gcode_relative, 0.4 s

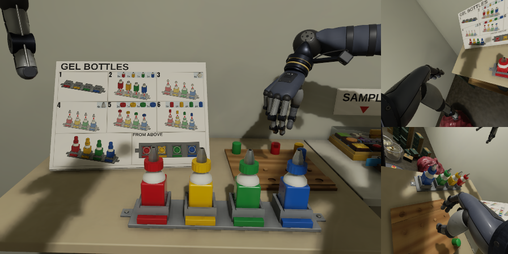R 480 -357 130, 0 0 -100, 7 100 0, 37, tips 15 21 124, 23 73 125, 6 73 126, -10 40 67, -21 39 59. L 523 227 323, 0 0 -100, -100 0 0, 96, tips 15 12 123, 21 -106 124, 4 -106 125, -13 -107 122, -28 -104 102. Base. Camera 201 323 351, 62 -72 -31, -75 -66 2

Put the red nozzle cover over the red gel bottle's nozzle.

T1 G91 G1 X45.7 Y-76.5 Z-22.9 A0.3 B0.2 C-1.6 S37.1
